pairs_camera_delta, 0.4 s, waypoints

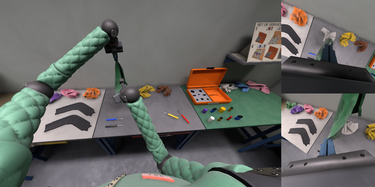R -158 18 650, -53 6 84, 73 -47 50, 2. L -182 -256 692, -9 44 89, 97 -16 18, 2. Base. Head -5 44. Camera 1581, 0 -71 -70

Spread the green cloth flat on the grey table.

R: position x=+12 y=+20 z=-21 rotation rx=-8.1 ry=+9.8 rz=+0.4 grip=-2 | L: position x=+11 y=+29 z=+22 rotation rx=-7.7 ry=+3.4 rz=+0.1 grip=-2 | base forward=+0 left=+0 turn_left=+0.0
